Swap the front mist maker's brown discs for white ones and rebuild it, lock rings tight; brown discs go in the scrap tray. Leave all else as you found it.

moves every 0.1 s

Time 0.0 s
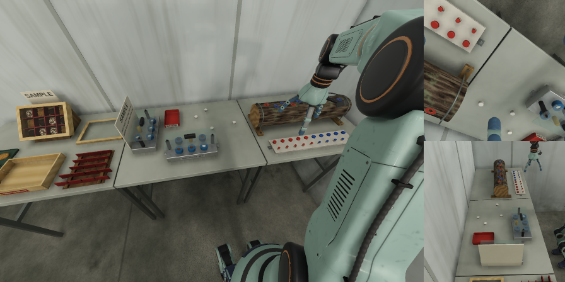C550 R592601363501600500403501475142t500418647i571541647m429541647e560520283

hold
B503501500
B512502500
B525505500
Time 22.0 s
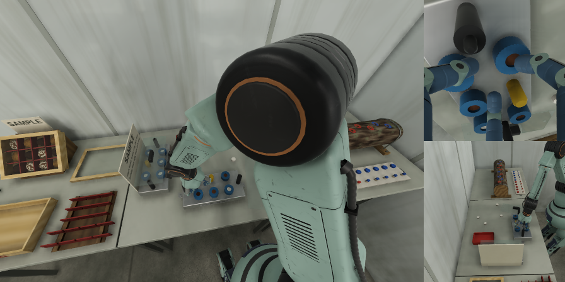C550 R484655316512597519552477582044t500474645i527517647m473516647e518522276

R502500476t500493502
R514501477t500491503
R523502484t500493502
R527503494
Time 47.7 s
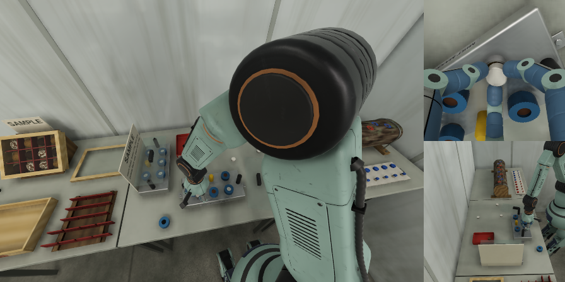C550 R486659307500600500441500580019t500484646i516509646m484509646e521522278

R500502500i491498496
Rt500503499i490497496m510497496
Ri490498496m510498496
Ri489497496m511497496
Rt500504499i488497495m512497495
R501501500t500503499i491498497m509498497
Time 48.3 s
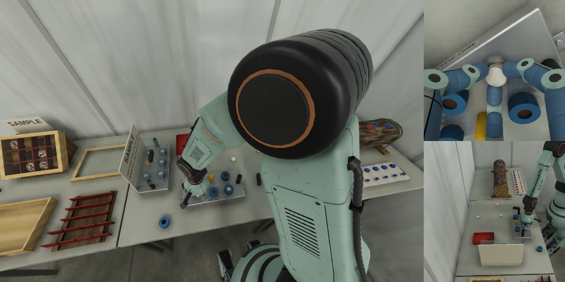C550 R486659307500600500441500581018t500485646i516509646m484509646e521522278

Rt500501500i497499499m503499499
Rt500499500i501501500m499500500
Rt500496500i503502500m497501500
Rt500494500i504503500m495503500
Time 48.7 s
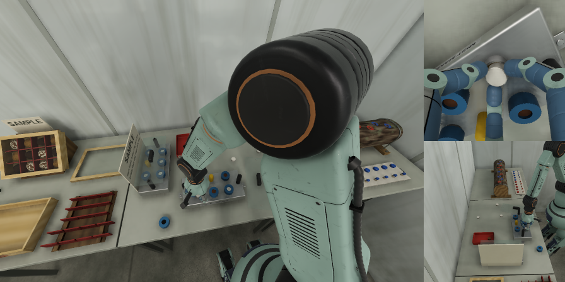C550 R486659307500600500441500580022t500483646i518510646m483510646e521522278

Rt500491500i505503500m494503500
Rt500494500i503502500m497502500
Rt500497500
hold
hold
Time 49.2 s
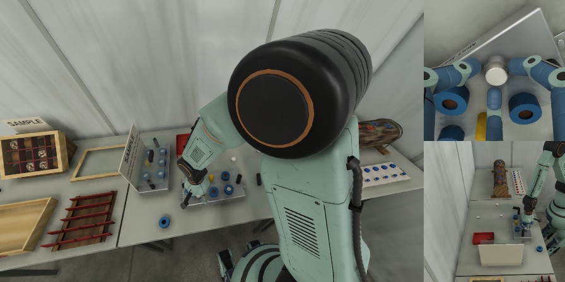C550 R486659307500600500441500581033t500475646i522513646m479512646e521522278

R499491499
R496482496500502500500t500493500i505503500m494503500
R483484488500505500500t500491500i508504500m492505500
R469493479500508500500
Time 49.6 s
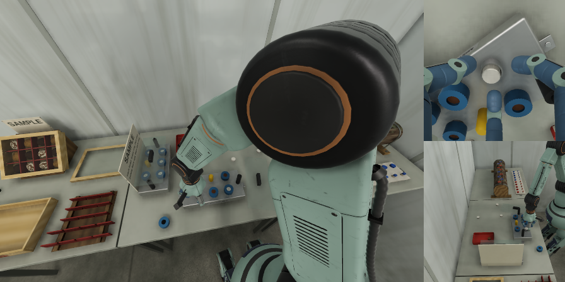C550 R483654304500600500444500583042t500470647i525514646m475514646e522520274

R456500472500513500500
R450505467499517500500
R449508465499518500500t500499500
R452510467500517500500
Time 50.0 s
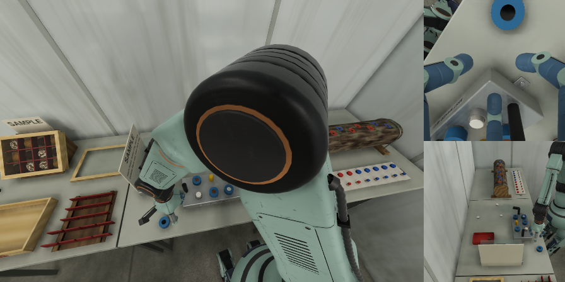C550 R460656289501600500467500594052t500466647i529517646m471517646e511523271

R463513475500512500500
R476514483500507501500
R489509492
R497503498499501501500
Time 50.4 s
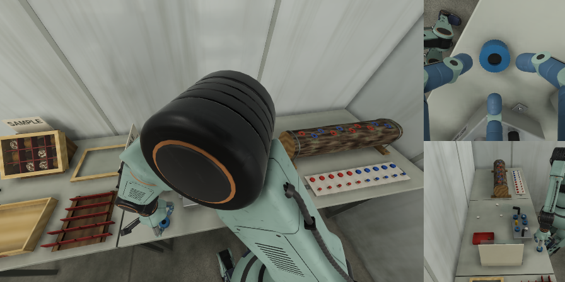C550 R451661283500600500476500597052t500466647i529517646m471517646e501528269

hold
hold
R499512500t500501500i499500500
R499524500t500505499i493497499m506496499
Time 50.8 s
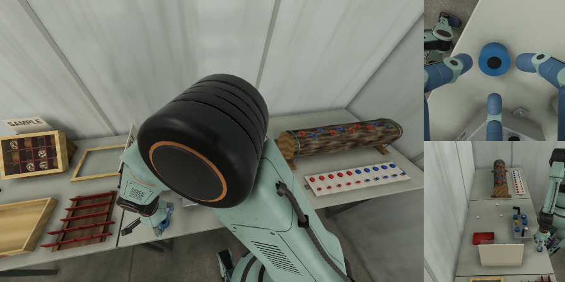C550 R450664283500600500476500597051t500466647i529517646m471517646e500529270

R499525500t500501500i499500500m500499500
R500518500t500507498i492495497m509495497
R501511500t500499501i502501501m498501501
hold
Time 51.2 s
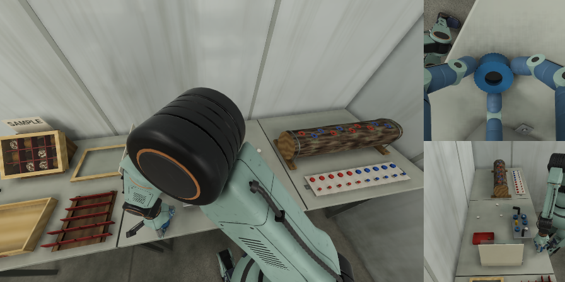C550 R451671283500600500477500597042t500470646i525514646m475514645e495534272

R500501500
Rt500505500i497498500m503498500
Rm504498500
Ri495497500
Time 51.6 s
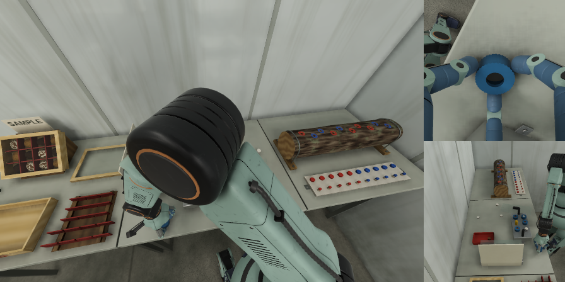C550 R451671283500600500476500597040t500473647i525514646m475514647e495534272

Ri498499499m502499499
Rt500508497i489494496m511494496
Rt500516493i481489490m520489490
R500498500t500519491i477487488m523487488
